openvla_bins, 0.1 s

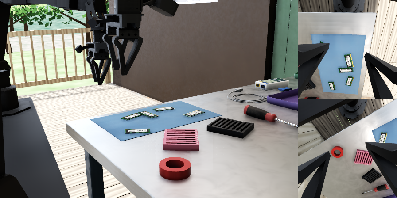R -55 -66 637, -1 97 24, -31 -24 92, 66. L -141 -57 896, 2 98 19, -31 -17 93, 66. Camera 313, -2 -96 -26

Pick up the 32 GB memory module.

128 128 128 128 128 128 208 128 128 128 128 128 128 220
